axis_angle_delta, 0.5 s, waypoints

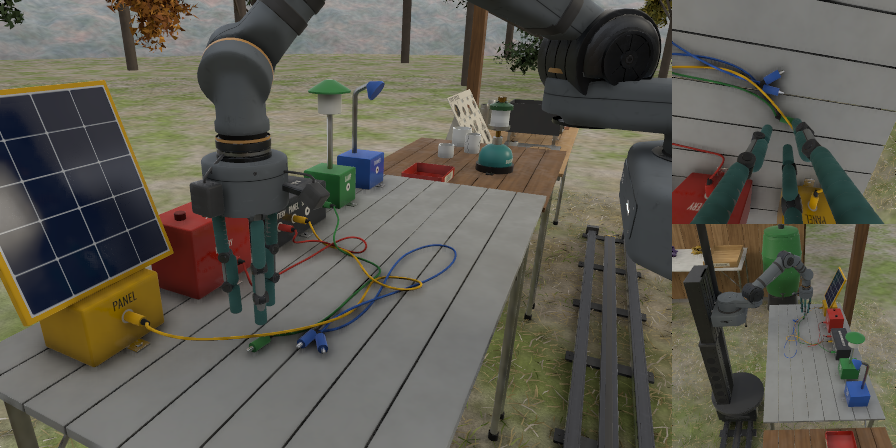R 564 226 863, 0 0 -100, -77 64 0, 37. Base. Camera 217 681 1195, 42 -83 -36, -89 -45 0

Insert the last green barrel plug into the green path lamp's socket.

position: -0.4 -4.5 -3.2; rotation: 0.55 0.27 0.79 0.3; gripper: 3.0
base: 0.0 0.0 0.0
